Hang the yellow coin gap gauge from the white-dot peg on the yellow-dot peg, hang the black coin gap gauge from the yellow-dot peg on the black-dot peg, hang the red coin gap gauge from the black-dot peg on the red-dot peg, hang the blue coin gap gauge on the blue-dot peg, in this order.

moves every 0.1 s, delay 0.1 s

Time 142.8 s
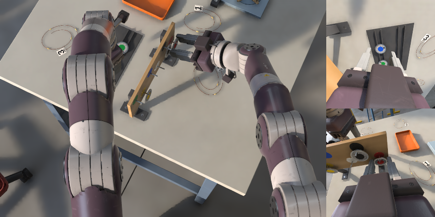C572 R507801392422549539546501589037e557733312 L463811384500600500430500572055e465707333

hold
R501499498500500500510
R501499499500500500509
hold
hold
R503498497
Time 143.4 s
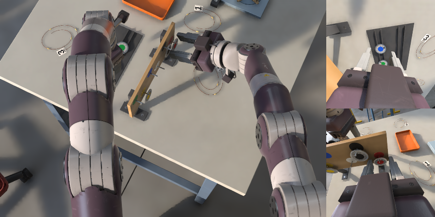C572 R507801392422549539546501589046e557733312 L463811384500600500430500572055e465707333

R507497495
R513496492 L500501499500500500497
R519494490500500500503 L501505499
R525489489500500500504 L501510499
R531479491 L502515500
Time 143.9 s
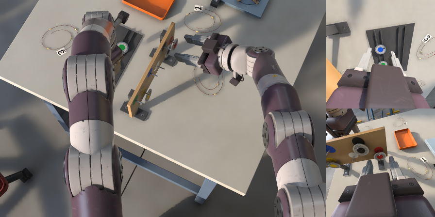C572 R513799389422549540546501589050e559730311 L463813385500600500430500572052e465709333

R534468495 L501517500
R534460498 L501515499
R533456501 L501510499
R532454502 L501506499
R529457502 L500504499
